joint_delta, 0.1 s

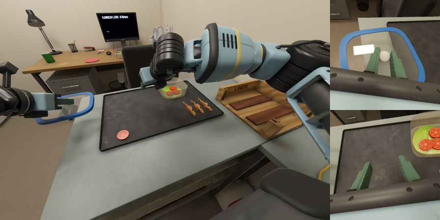R joints 142 36 -93 105 -117 72 67, 652 -129 152, 70 10 -71, 14 -99 0, 58. L joints 118 48 -70 105 -122 59 37, 680 191 131, 74 -31 -59, -38 -92 0, 22. Torso joints 248. Base. Head -22 41. Camera 240 -31 376, 70 -28 -66, -37 -93 0

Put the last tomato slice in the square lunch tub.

R505465494552477523574500 L502500501500502502499492 T498 B500500500
